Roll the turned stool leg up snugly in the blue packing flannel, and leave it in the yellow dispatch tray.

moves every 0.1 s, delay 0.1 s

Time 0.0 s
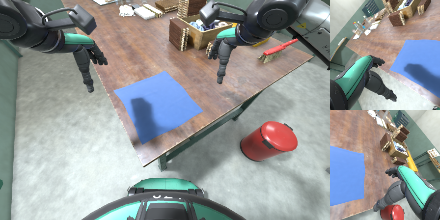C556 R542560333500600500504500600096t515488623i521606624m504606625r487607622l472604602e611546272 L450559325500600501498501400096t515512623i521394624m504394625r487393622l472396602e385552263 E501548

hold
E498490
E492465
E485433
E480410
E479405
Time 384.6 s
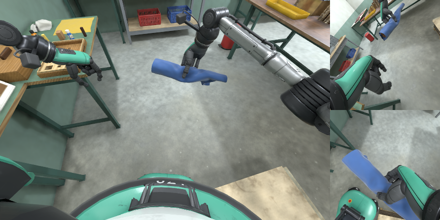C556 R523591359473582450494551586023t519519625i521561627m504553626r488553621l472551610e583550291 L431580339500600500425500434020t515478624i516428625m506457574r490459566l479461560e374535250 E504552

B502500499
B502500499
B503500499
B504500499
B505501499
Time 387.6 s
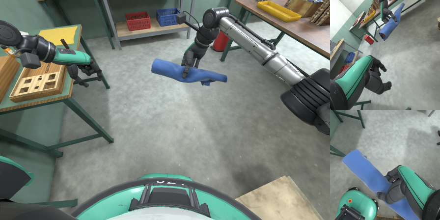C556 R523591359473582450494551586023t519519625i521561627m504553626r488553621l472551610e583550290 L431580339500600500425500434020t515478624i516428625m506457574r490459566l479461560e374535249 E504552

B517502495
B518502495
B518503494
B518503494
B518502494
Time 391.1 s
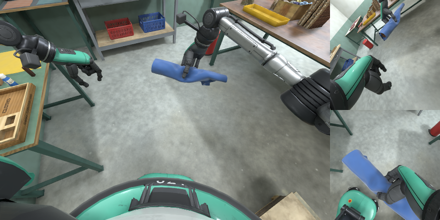C556 R523591359473582450494551586023t519519625i521561627m504553626r488553621l472551610e583550291 L431580339500600500425500434020t515478624i516428625m506457574r490459566l479461560e374535250 E504552

B503500499
hold
hold
hold
hold
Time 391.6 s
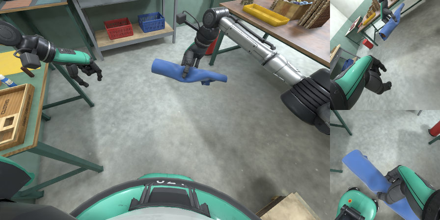C556 R523591359473582450494551586023t519519625i521561627m504553626r488553621l472551610e583550291 L431580339500600500425500434020t515478624i516428625m506457574r490459566l479461560e374535250 E504552

hold
hold
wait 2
B501500500
B503499499
B505499499
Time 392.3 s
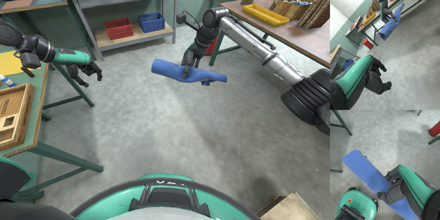C556 R523591359473582450494551586023t519519625i521561627m504553626r488553621l472551610e583550291 L431580339500600500425500434020t515478624i516428625m506457574r490459566l479461560e374535250 E504552

B506499499
B507498499
B508498499
B509498499
B509497498
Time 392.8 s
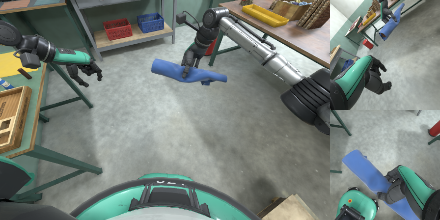C556 R523591359473582450494551586023t519519625i521561627m504553626r488553621l472551610e583550291 L431580339500600500425500434020t515478624i516428625m506457574r490459566l479461560e374535250 E504552

B510497498
B510498498
B510498498
B510497499
B509498499
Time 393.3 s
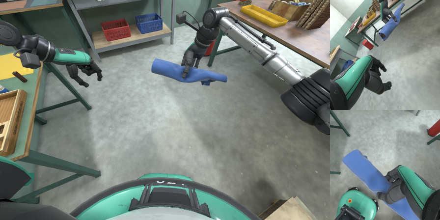C556 R523591359473582450494551586023t519519625i521561627m504553626r488553621l472551610e583550290 L431580339500600500425500434020t515478624i516428625m506457574r490459566l479461560e374535249 E504552

B508498498
B507498498
B506498499
B505499500
B504499500
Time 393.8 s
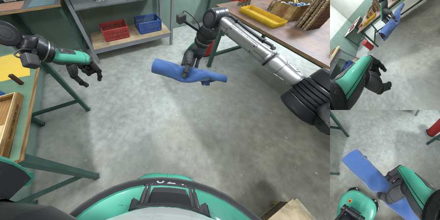C556 R523591359473582450494551586023t519519625i521561627m504553626r488553621l472551610e583550291 L431580339500600500425500434020t515478624i516428625m506457574r490459566l479461560e374535250 E504552

hold
hold
B501500500
B503499499
B505499499
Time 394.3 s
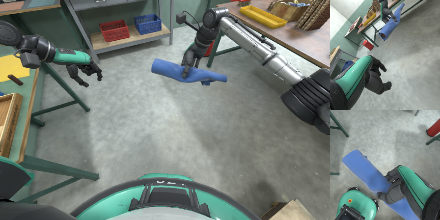C556 R523590359473582450494551586023t519519625i521561627m504553626r488553621l472551610e583550291 L431580339500600500425500434020t515478624i516428625m506457574r490459566l479461560e374535250 E504552

B506499499
B507499499
B508498499
B509498498
B509497498
